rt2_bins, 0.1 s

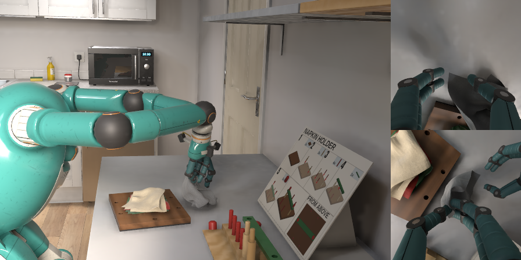R 565 -242 108, 0 34 -94, 71 66 24, 0, tips 0 -15 144, 12 -2 145, -12 -2 146. L 610 -103 45, 0 -4 -100, 46 -89 4, 43, tips 0 31 146, 12 -30 146, -12 -30 147. Base. Camera 305 -1546 559, 19 96 -22, 98 -18 3

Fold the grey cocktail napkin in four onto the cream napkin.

0 129 129 129 128 128 128 255 128 128 128 128 128 128 128 128 128 127 130 129 123 130 141 167 128 128 128 128 128 128 128 128 128 128 128 128
